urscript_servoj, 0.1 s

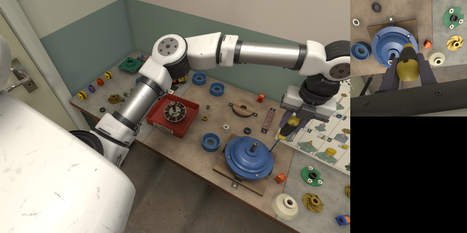R joints -1 114 88 78 67 97 -83, 671 -369 1030, -1 1 -100, 8 -100 -1, 30. Torso joints 575. Base. Camera 199 -266 1499, 54 34 -77, 53 -85 -1
servoj([-0.0229, 1.9854, 1.5441, 1.3652, 1.1644, 1.6849, -1.4546])
rq_move(186)
set_torso([0.575])
set_base([0.000, 0.000, 0.0000])

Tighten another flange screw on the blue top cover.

servoj([-0.0209, 2.0050, 1.5670, 1.3629, 1.1418, 1.6681, -1.9531])
rq_move(208)
set_torso([0.574])
set_base([0.000, 0.000, 0.0001])
